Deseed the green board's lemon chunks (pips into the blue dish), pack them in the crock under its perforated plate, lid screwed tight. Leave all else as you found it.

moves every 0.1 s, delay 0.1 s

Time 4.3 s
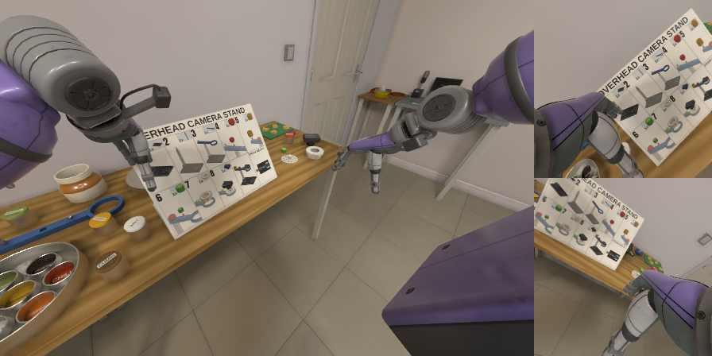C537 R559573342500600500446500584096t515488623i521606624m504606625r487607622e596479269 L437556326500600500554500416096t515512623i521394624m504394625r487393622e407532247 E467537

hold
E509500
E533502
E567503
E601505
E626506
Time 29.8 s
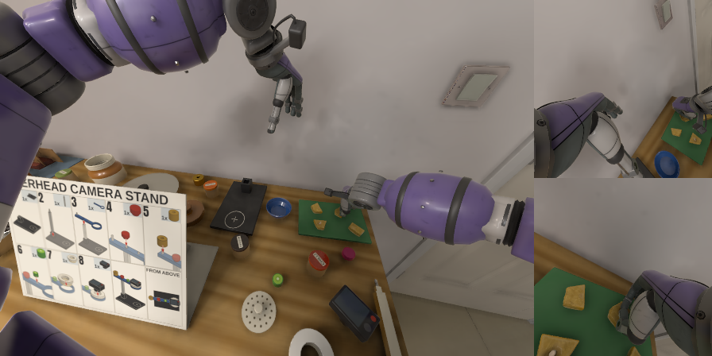C540 R565621345500600500539500592000t518540606i519552608m506543574r490540566e594544263 L512543350500600500443500418096t515512623i521394624m504394625r487393622e427510307 E520540

Rm500500497
Rt500503499m500500497r500500497
Rm500500497r500500497
Rm500500497
Rt500502499i500498499m500500497r500501498
hold
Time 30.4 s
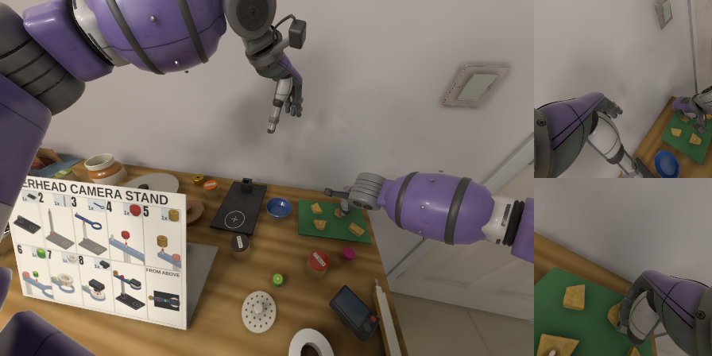C540 R565621345500600500539500592000t517540606i519551608m506543568r490541560e594544263 L512543350500600500443500418096t515512623i521394624m504394625r487393622e427510307 E520540

hold
R500499500
R500497500m500500501r500500501
R500495500
R500494500
R500492500t500501499
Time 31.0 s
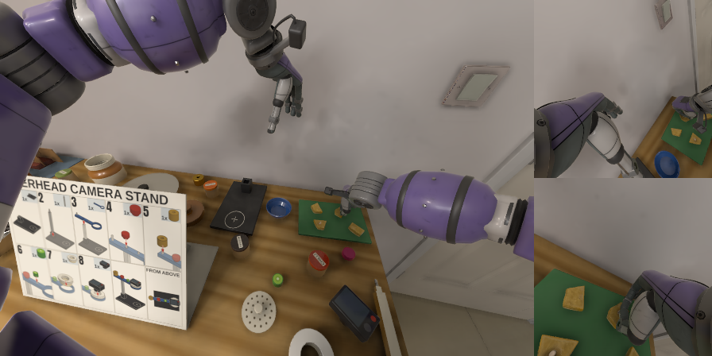C540 R565619345500600500539500592000t517540606i519551608m506543568r490541561e594543263 L512543350500600500443500418096t515512623i521394624m504394625r487393622e427510307 E520540

R500490500i500499499
R499488500
R500487500
R500492500
hold
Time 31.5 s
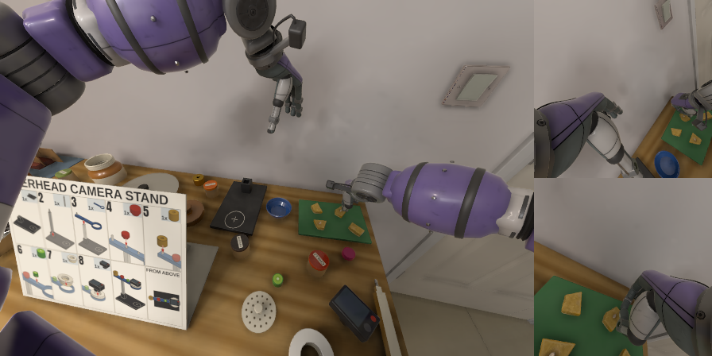C540 R565614345500600500539500592000t517540606i519552608m506543568r490541561e596541263 L512543350500600500443500418096t515512623i521394624m504394625r487393622e428510307 E520540

R500500500
hold
R499500499
R494499497500496500500i500500499m500500501r500500501
R488497493500491500500t501499500i500503500m500499503r500499504
R482495489500486500500t500498500i499505500m500499504r500499505e506493495
R478495487500484500500t500498501e505492496
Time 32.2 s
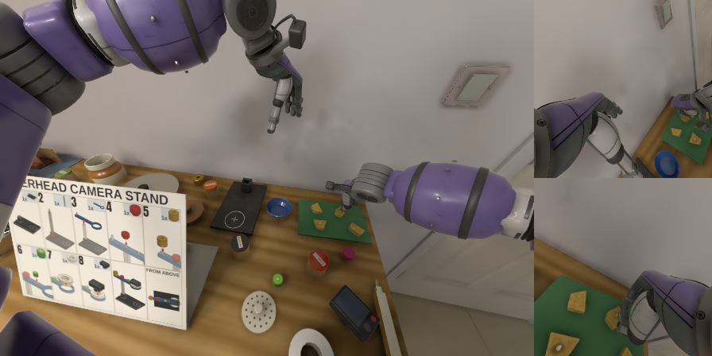C540 R561613343500600500531500595000t518539606i519553607m506543570r490541563e597539261 L512543350500600500443500418096t515512623i521394624m504394625r487393622e427510307 E520540

R477495487500483500500m500500502r500500502
R476494486499482500500m500501502
R476494486499483500500
R477494487500484500500
R480496488500485500500
